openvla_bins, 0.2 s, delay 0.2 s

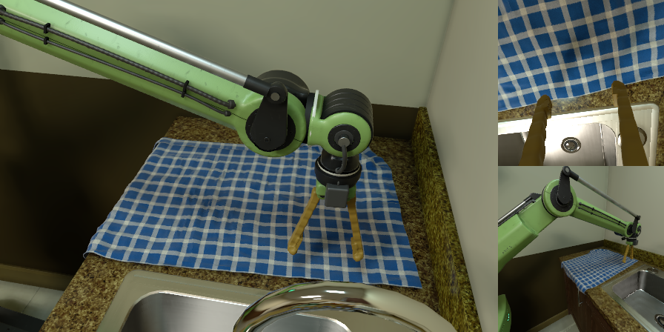R 133 145 788, -1 81 59, 99 8 -10, 95. Camera 1555, 0 -81 -59

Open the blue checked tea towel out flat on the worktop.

142 133 130 129 126 128 252
